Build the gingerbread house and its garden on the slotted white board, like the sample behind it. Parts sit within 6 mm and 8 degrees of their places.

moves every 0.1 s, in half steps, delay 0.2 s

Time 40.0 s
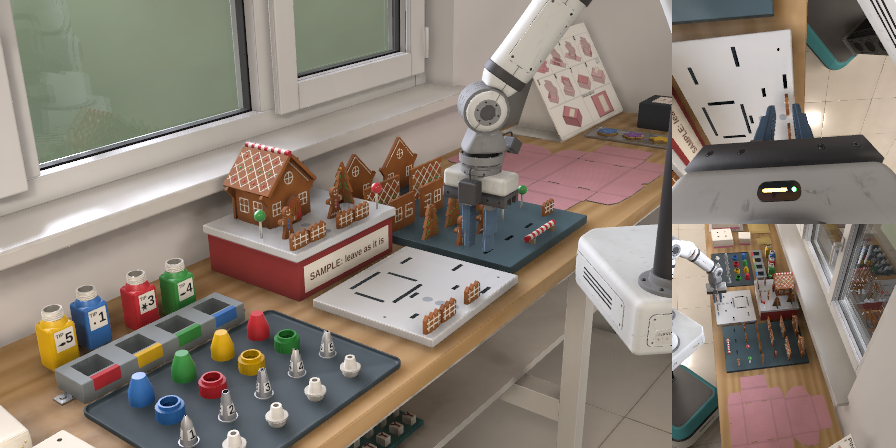C521 R559627563500600499578500437024e621499563

R556510602
R556512602502502499500
R554512602
R554510602
R555510604
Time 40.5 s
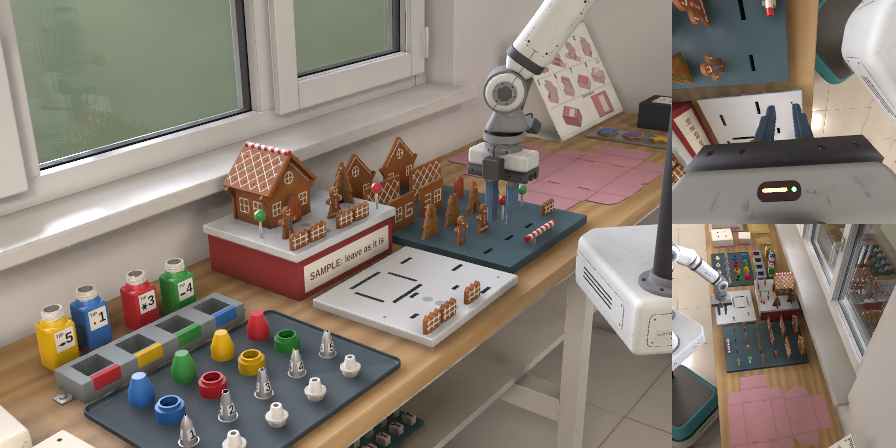C521 R573628588500600499577499436024e628497571

R557510603
R556512602
R554512602502502499500
R554512602
R555510604
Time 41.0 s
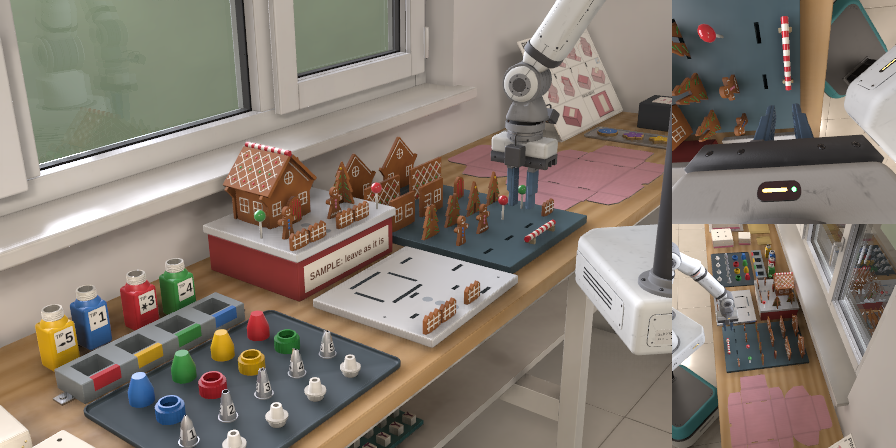C521 R587631613500600499577500436024e632498581

R557510603
R555512600
R551514597
R546518587
R538524573
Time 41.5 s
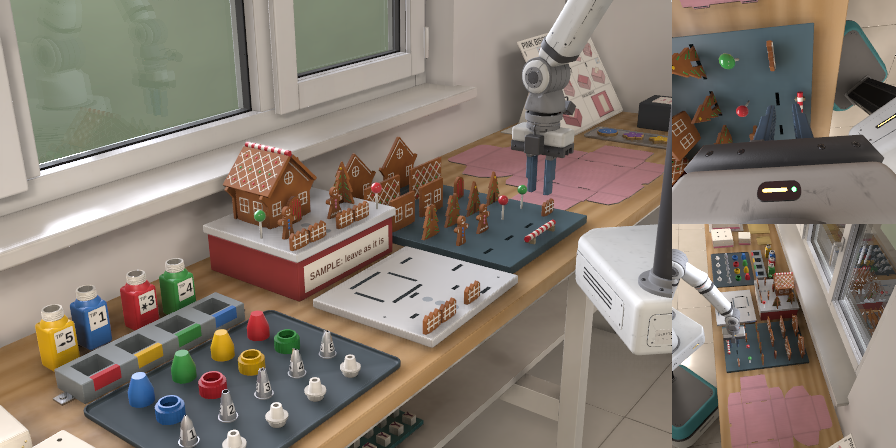C521 R601633638500600499577500436024e634501594

R525528550
R515528526
R505522509
R501512502
hold
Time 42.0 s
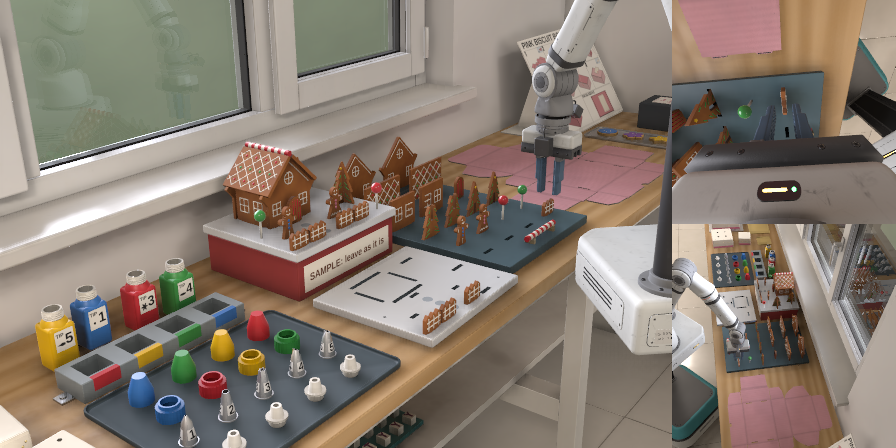C521 R608639649500600499577500436024e634505604

hold
hold
R500512500
R501524497
R501532497
R502530499
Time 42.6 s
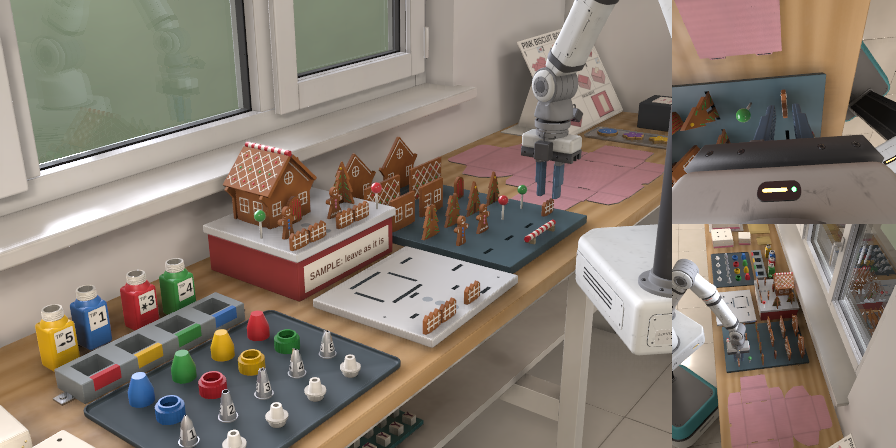C521 R608642649500600500577500436024e632506606

R500522500
R500512500
hold
R500500500
hold
